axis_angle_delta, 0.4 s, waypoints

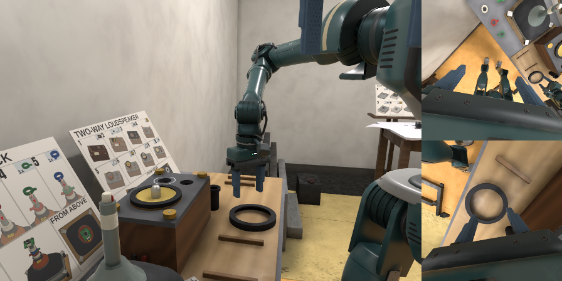R 255 -334 102, 0 1 -100, 99 13 0, 64. L 401 114 444, 0 0 -100, 0 -100 0, 110. Base. Camera 630 328 417, -36 -90 -23, -93 38 -1

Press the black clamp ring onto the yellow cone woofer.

right position: -1.6 -0.2 -3.9; rotation: 0.01 0.82 -0.58 0.1
left position: 0.0 0.0 0.0
base: 0.0 0.0 0.0
